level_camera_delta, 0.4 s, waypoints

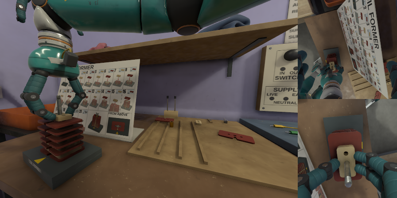R -219 56 239, -2 100 -4, -47 -4 -88, 22, tips 0 -21 145, 12 18 146, -12 19 146. L -319 -220 361, 4 99 14, 59 -14 79, 126, tips 0 75 145, 12 -74 147, -12 -74 147. Base. Head -3 6. Camera 181, 0 10 100, 100 0 0

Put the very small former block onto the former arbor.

R500503500500500500505t500497500i500503500m500503500 L500500500 B500500500 E500501
